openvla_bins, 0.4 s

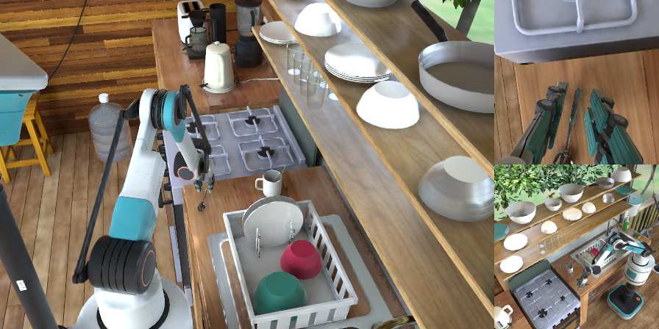R -166 82 1965, 4 55 83, 99 9 -10, 32. Camera 1334, 0 -78 -62

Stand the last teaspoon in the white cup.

129 133 134 128 128 128 68
